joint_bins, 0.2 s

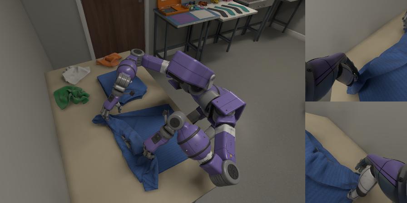R joints 142 54 -92 109 -105 68 -135, 591 -166 880, 1 1 -100, 97 25 1, 70, tips 15 4 125, 21 90 125, 4 89 125, -13 90 122. L joints 120 51 -53 124 65 -103 61, 520 170 928, 3 0 -100, -100 0 -3, 0, tips 11 -49 120, 19 -58 125, 3 -57 126, -12 -51 122. Torso joints 225. Base. Camera 718 515 1697, -34 -59 -73, -88 48 2

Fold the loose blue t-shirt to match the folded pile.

122 124 128 117 129 119 114 214 128 125 128 128 130 128 128 131 128 128 130 128 128 128 128 128 128 128 128 0 128 128 128 128 128 128 128 128 128 128 128 128 128 128 128 128
